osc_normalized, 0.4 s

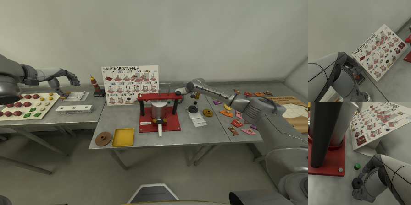R 726 -224 19, 0 0 -100, 50 86 0, 18, tips 15 27 134, 16 75 135, 7 47 80, -11 44 71. L 558 379 314, 17 -5 -98, -95 26 -17, 60, tips 12 -13 134, 25 -89 135, 7 -89 136, -11 -90 132. Base. Head -3 46. Camera 136 -3 638, 69 -4 -72, -5 -100 0

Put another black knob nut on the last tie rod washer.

[0.000, 0.000, 0.000, 0.000, 0.000, 0.000, 0.99, 0.006, 0.047, -0.016, 0.011, -0.041, -0.014, 0.003, -0.002, -0.023, 0.000, 0.000, -0.019, 0.000, 0.000, 0.000, 0.000, 0.000, 0.000, -0.16, 0.000, 0.000, 0.000, 0.000, 0.000, 0.000, 0.000, 0.000, 0.000, 0.000, 0.000, 0.000, 0.000, 0.000, 0.000, 0.000, 0.000]
